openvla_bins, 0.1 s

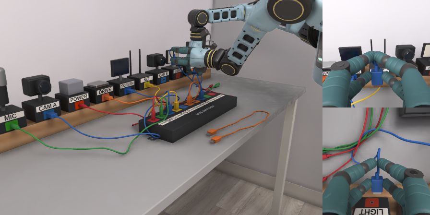R 149 -154 1301, 0 94 33, -63 26 -73, 0, tips 19 -6 131, 19 9 131, -19 16 130, -19 -13 131. L 52 -188 1076, -77 -21 60, 64 -20 74, 0, tips 19 2 130, 19 -7 131, -19 -13 130, -19 16 130. Base. Camera 369, 0 -95 -32

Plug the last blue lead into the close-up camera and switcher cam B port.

128 128 128 128 128 128 0 128 128 128 128 128 128 128 128 128 128 128 128 128 128 128 128 128 128 0 128 128 128 128 128 128 128 128 128 128 128 128 130 128 131
